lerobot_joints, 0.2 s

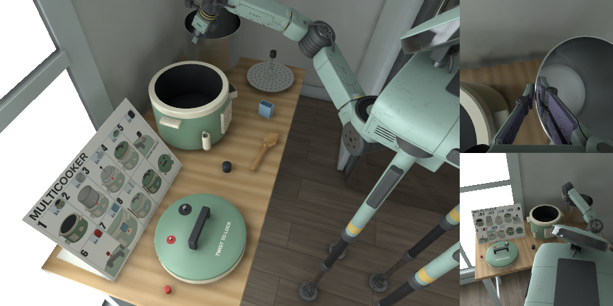R joints 31 110 -73 68 -99 92 25, 916 49 227, 51 -5 -86, 19 -97 17, 7. Torso joints 618. Base. Camera 101 776 911, 41 -46 -79, -74 -67 0
{"j1.pos": 30.6, "j2.pos": 110.4, "j3.pos": -72.7, "j4.pos": 68.4, "j5.pos": -98.9, "j6.pos": 91.6, "j7.pos": 25.3, "grip.pos": 6, "t1.pos": 618.2, "forward.pos": 0.0, "left.pos": 0.0, "turn_left.pos": 0.0}

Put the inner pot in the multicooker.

{"j1.pos": 31.7, "j2.pos": 114.1, "j3.pos": -68.4, "j4.pos": 70.0, "j5.pos": -97.9, "j6.pos": 97.3, "j7.pos": 24.8, "grip.pos": 0, "t1.pos": 618.9, "forward.pos": -0.2, "left.pos": 0.2, "turn_left.pos": 0.0}
